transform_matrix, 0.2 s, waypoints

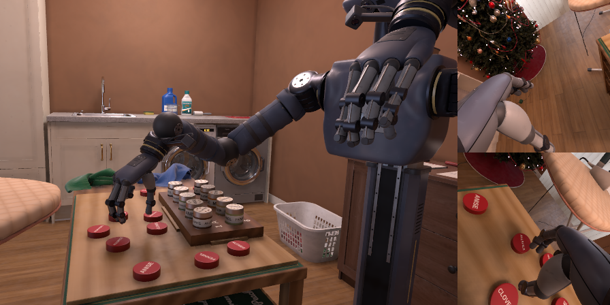R 639 -262 69, 0 0 -100, 99 14 0, 59, tips 15 10 124, 24 84 126, 6 84 125, -10 41 66, -21 39 60. L 545 225 302, 0 0 -100, -100 0 0, 96, tips 15 12 123, 21 -106 124, 4 -106 125, -13 -107 122, -28 -104 102. Base. Camera 956 428 334, -64 -75 -16, -76 65 4
right matrix: -0.137 0.991 -0.004 0.639 0.991 0.137 0.003 -0.262 0.004 -0.003 -1.000 0.069; gripper: 0.059; thumb: 0.015 0.010 0.124; index: 0.024 0.084 0.126; middle: 0.006 0.084 0.125; ring: -0.010 0.041 0.066; little: -0.021 0.039 0.060
left matrix: 0.001 -1.000 0.000 0.545 -1.000 -0.001 0.001 0.225 -0.001 0.000 -1.000 0.302; gripper: 0.096; thumb: 0.015 0.012 0.123; index: 0.021 -0.106 0.124; middle: 0.004 -0.106 0.125; ring: -0.013 -0.107 0.122; little: -0.028 -0.104 0.102
base: 0.000 0.000 0.000

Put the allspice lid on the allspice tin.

right matrix: -0.139 0.990 0.005 0.675 0.990 0.139 0.003 -0.242 0.002 0.006 -1.000 0.053; ring: -0.010 0.041 0.065; little: -0.022 0.039 0.059
left matrix: 0.001 -1.000 0.000 0.545 -1.000 -0.001 0.000 0.225 0.000 0.000 -1.000 0.302
